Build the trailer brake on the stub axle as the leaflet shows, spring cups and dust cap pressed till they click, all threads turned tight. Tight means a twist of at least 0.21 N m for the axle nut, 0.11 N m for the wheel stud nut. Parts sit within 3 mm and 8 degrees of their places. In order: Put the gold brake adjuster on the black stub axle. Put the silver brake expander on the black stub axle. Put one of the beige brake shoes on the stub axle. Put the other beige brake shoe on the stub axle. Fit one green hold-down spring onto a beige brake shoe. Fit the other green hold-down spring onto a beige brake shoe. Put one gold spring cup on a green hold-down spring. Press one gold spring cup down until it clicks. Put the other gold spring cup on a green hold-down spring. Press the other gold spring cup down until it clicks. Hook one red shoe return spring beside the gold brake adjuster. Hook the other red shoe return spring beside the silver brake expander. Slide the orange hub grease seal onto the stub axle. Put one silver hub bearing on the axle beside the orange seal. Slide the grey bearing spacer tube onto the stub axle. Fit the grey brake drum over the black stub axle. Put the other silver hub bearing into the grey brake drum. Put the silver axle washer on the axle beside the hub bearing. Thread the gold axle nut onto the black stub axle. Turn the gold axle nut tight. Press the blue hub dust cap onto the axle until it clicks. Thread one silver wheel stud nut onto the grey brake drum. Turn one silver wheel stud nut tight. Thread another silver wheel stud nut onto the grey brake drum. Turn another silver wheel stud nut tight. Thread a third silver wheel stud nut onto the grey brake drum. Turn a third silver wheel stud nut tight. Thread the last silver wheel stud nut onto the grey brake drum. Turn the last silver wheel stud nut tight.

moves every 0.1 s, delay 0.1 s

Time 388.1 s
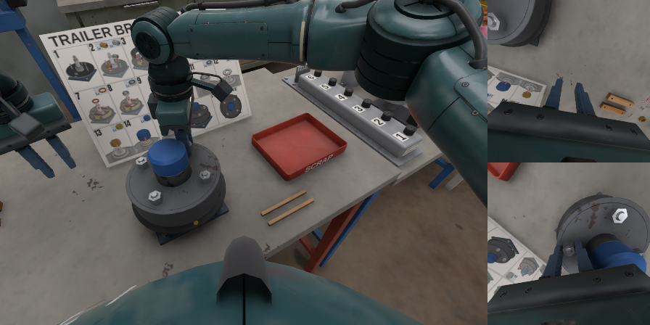C548 R471590338499600500507500400025e540526310 L415587322500600500422500437025e369533262

R501495500e500494499 L496500500
R501490500e501491498 L489500500500499500500
R506481498 L479500500500494500500
R514475496 L471500500500488500500
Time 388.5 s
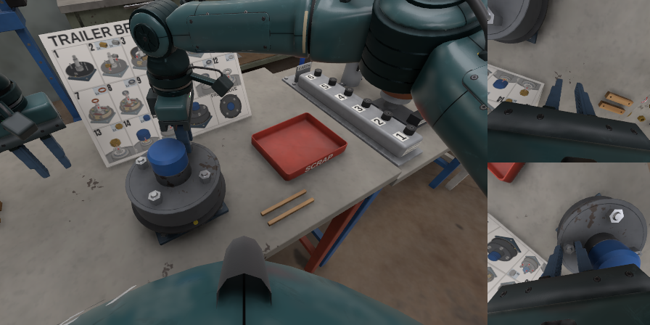C548 R472586338499600500507500400025e540524310 L411586322500600500423500436025e369533261

R526476494 L466500500500483500500
R538481490 L464500500500481500500
R548487487e551486498 L469500500500485500500
R554495486500499500500e555488494 L476500500500490500500
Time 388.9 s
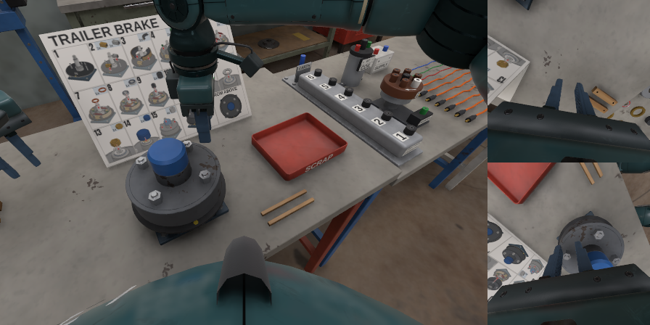C548 R488576333498600500507501400025e559516309 L395587322501600500443500418025e366536252

R556501485500496499500 L484500500500495501500
R555505485499491499500 L490500501
R549507487499477499500 L495499501
R541507489499463499500 L499500500
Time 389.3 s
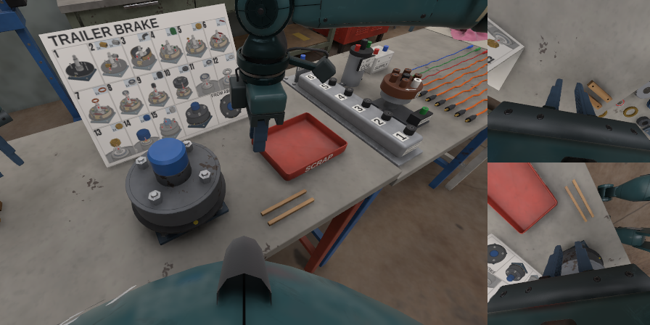C548 R509577327499600500518501402025e578515306 L390586322500600500447500415025e366536251

R535507491500458499500e533509489
R531506492500459500500e528507488
R527507493499464500500
R524508494500469499500
